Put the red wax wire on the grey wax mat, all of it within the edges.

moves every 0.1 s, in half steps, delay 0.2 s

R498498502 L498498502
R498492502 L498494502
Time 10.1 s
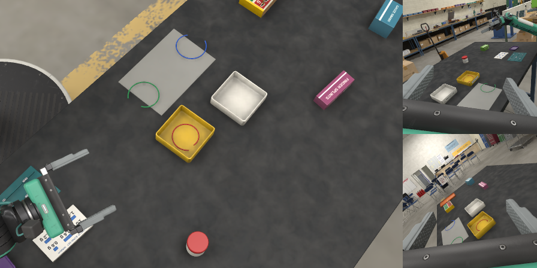C566 R474748334584508553546540421110e347789312 L499737494501507400408540502110e434799550

R498478502e502480498 L498480502e502480500
R498460500e502464500 L498462502e500464500
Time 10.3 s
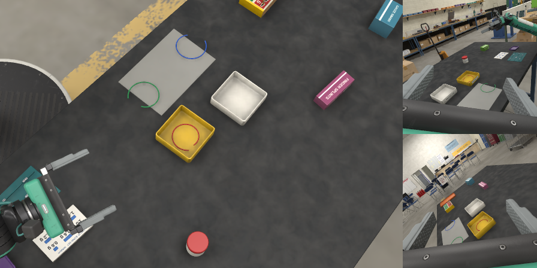C566 R474748334584508553546541421110e347789312 L499737494501508400408539502110e434799550

R496450502e502452498 L496450502e502452500
R496450502e502454498 L496452502e502454500
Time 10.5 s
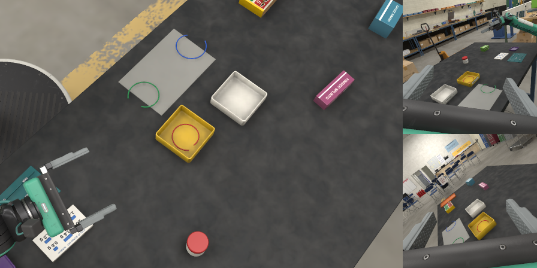C566 R475744334584508553546541421110e347786311 L499733494501507400408539502110e435795550

R498458502e500456500 L498458500e500458498
R498472500e500468502 L498472500e496470498
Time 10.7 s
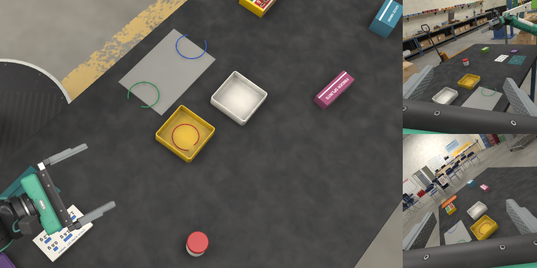C566 R474740334584508553546541421110e347783311 L499729494501508400408540502110e435793550

hold
L498498502
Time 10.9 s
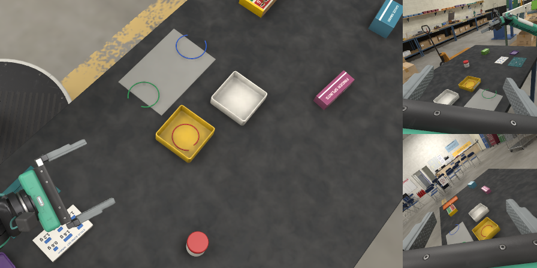C566 R474736334584508553546541421110e347778311 L499725494501508400408539502110e435788550

hold
hold
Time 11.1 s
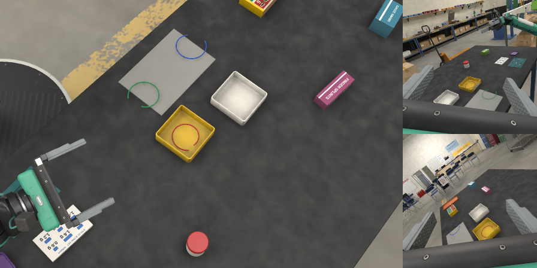C566 R474736334584508553546541421110e347777312 L499725494501508400408539502110e434787550

hold
R509504522496502502500
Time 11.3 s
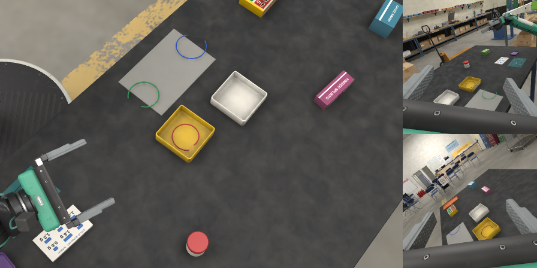C566 R474736334584508553546541421110e347777312 L499725494501508400408539502110e434787550

R524512541492502506500
R540520564489504513500
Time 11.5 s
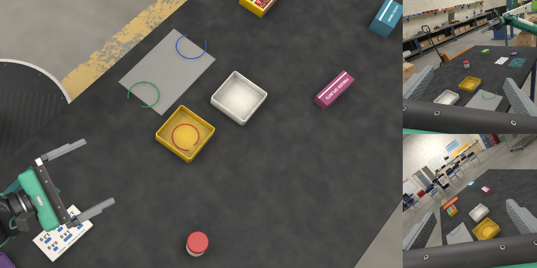C566 R475736335585508553546540421110e347776311 L499725494501508400408539502110e434787550

R549526577485506517500
R553532587479506521500
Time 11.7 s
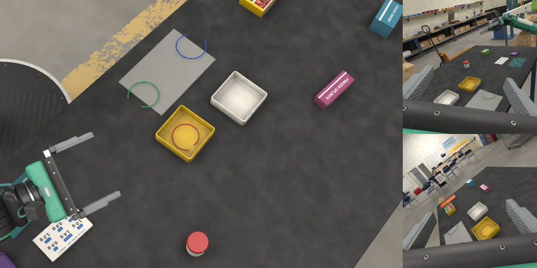C566 R478738339585512552544539419110e348774309 L499725494501508400408539502110e434787550

R551532585479506521485
R538524566483506517500
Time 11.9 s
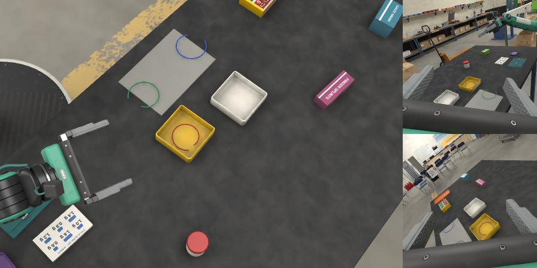C566 R484741348585521549539537416110e351766303 L499725494501508400408539502110e434787550

R523516543489504511500
R516512529492502508500
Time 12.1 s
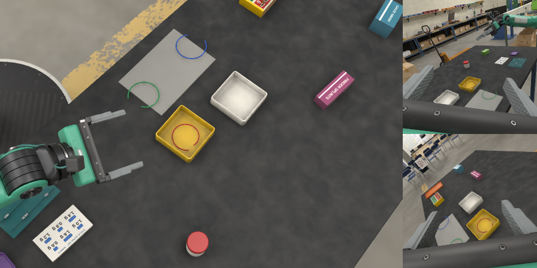C566 R489745356584531545535534413095e359753295 L499725494501508400408539502110e434787550

R514512527492502508500
R516512529492502508500
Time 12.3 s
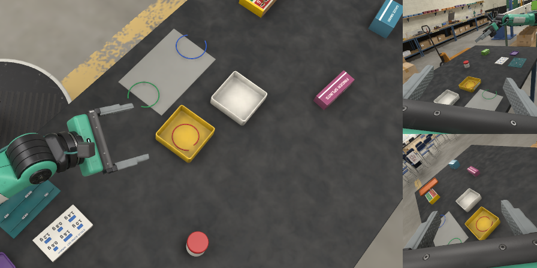C566 R492747360583535543533532411095e365746292 L499725494501508400408539502110e434787550

R516512529492502508484
R513512521492504508500
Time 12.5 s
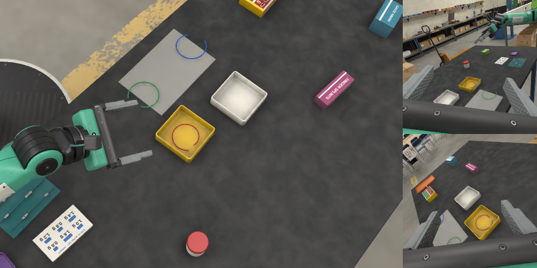C566 R494749363582540541531530410095e373737289 L499725494501508400408539502110e434787550

R511510517492504506500e540500502
R511512519492502506500e541544510
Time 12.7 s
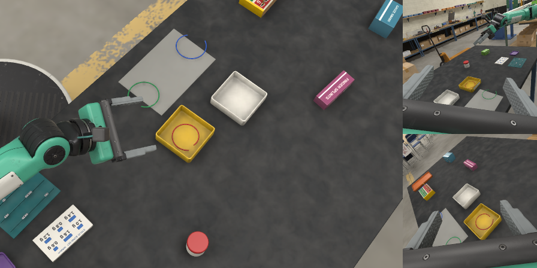C566 R496750366581543540529529409081e375733288 L499725494501508400408539502110e434787550

R511512521492502506500e543570518
R511512523494502506500e545572523
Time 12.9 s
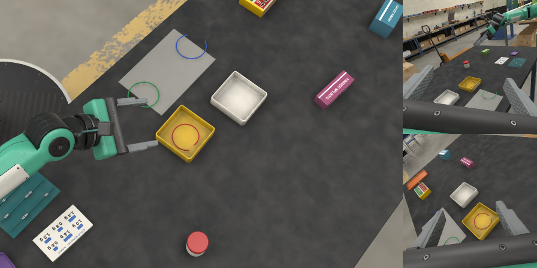C566 R497751367581546537527527408079e379732288 L499725494501508400408539502110e434787550

R511512523494502506500e545562523
R511512523494502508500e547552523
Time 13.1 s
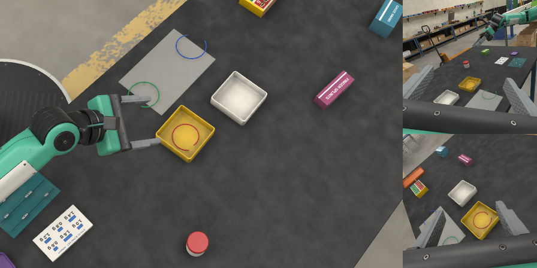C566 R499753370580549535526525407079e386742291 L499725494501508400408539502110e434787550

R516516527490504509483
R531534544485506515500
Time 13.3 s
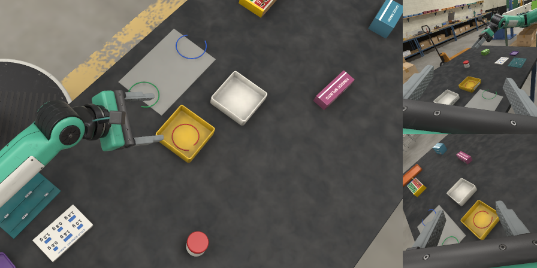C566 R500754372578552534524524406079e390747293 L499725494501508400408539502110e434787550

R544554564479508521467
R550566571477508525500
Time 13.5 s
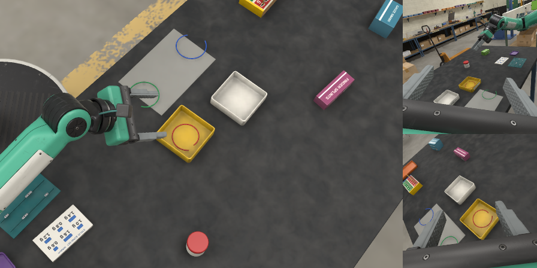C566 R502756375577555531522521405067e393750295 L499725494501508400408539502110e435787550

R548572567477508525487
R541578556479508523500
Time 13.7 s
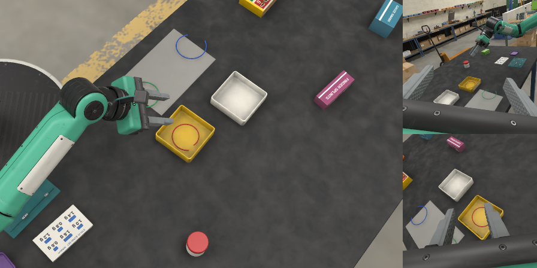C566 R508763382573564524518516403045e406759302 L499725494501508400408539502110e435787550

R537584544481508519500
R528582530483506515500
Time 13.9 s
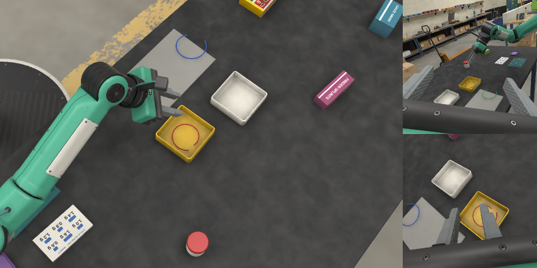C566 R513771389567572517515509401032e418765311 L500725494501508400408539502110e435787550

R519574519489504513500
R513558509494502506500
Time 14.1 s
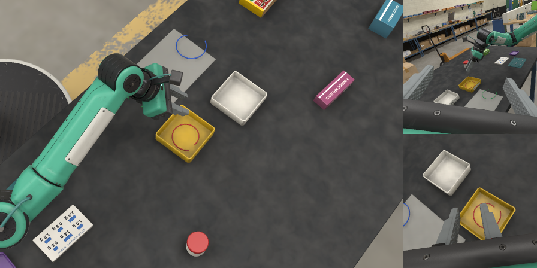C566 R517780393562577510512504401032e425769319 L499725494501508400408539502110e434787550

R508540504
R502520500
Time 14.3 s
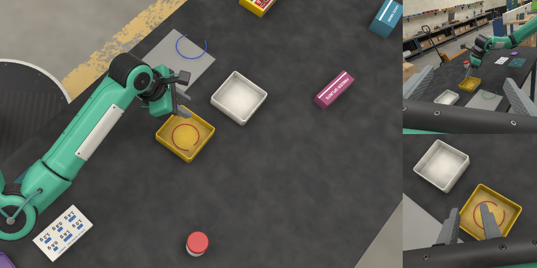C566 R519789395559580506510500401032e428772324 L499725494501508400408539502110e434787550

hold
R498498500
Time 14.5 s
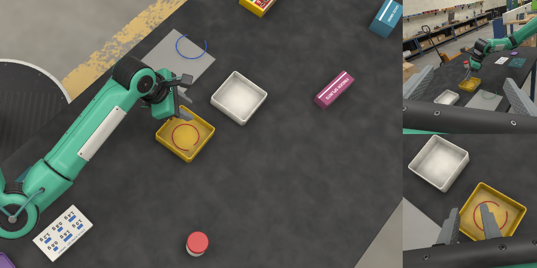C566 R520791395559580506510500401032e428773325 L499725494501508400408539502110e434787550

hold
hold
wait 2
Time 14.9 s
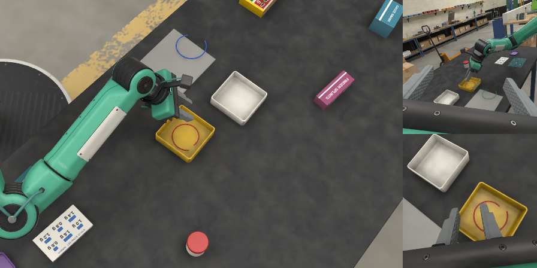C566 R520791395559580506510500401032e428773325 L499725494501507400408539502110e434787550

R496496500
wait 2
R498500498500500500484
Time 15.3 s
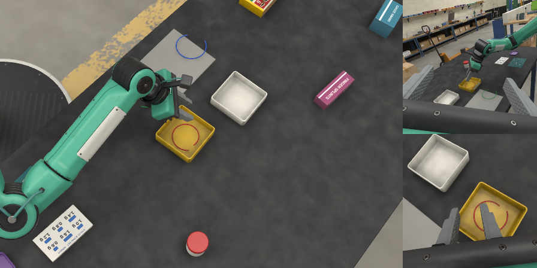C566 R519791395559580506510500401032e427773324 L499725494501507400408539502110e434787550

R498516498500498500500
R500534496500496500500
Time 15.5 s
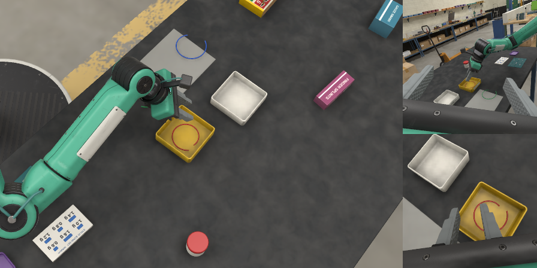C566 R519791395559580506510500401032e427773324 L499725494501507400408539502110e434787550

R500546496500496500500
R500546498500496500500
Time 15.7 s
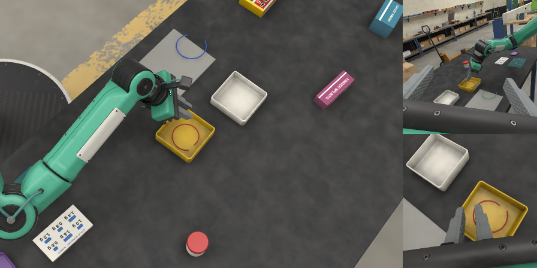C566 R519794395559580507511500401016e427773324 L499725494501507400408539502110e434787550

R498542500
R498536500
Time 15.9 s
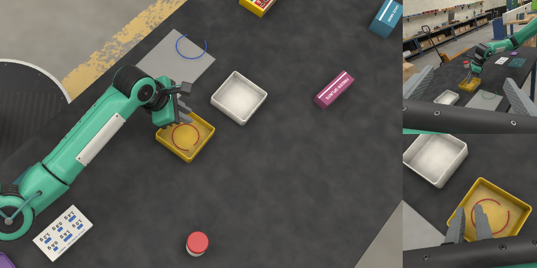C566 R520800394559580508513500401016e424775324 L499725494501508400408539502110e434787550

R498532500
R498526500
